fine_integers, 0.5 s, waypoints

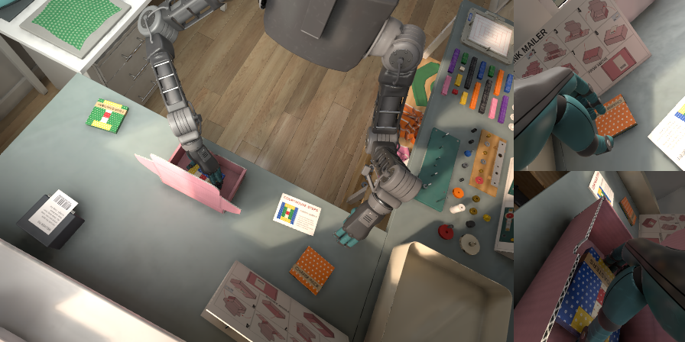R 519 -117 810, 35 -1 -94, 12 99 3, 96, tips 14 -16 122, 21 108 123, 4 107 124, -12 103 122. L 506 339 953, 6 0 -100, -98 21 -6, 33, tips 15 -23 124, 21 -71 125, 4 -71 125, -12 -72 121. Base. Camera 802 80 1814, -36 -5 -93, -44 89 13
51932,-11731,81043,1778,27794,124,9600,1443,-1588,12164,2105,10849,12272,403,10677,12443,-1241,10303,12171,50586,33930,95312,-19506,24059,-614,3334,1494,-2255,12405,2136,-7083,12548,396,-7095,12515,-1204,-7214,12116,0,0,0

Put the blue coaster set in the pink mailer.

52051,-11684,79384,1627,27759,67,9397,1452,268,12635,2021,9477,12661,394,10101,12527,-1229,10159,12204,50614,33954,95331,-19505,24058,-619,3359,1481,-2256,12404,2129,-7058,12554,398,-7055,12524,-1202,-7218,12112,-15,-1,-2
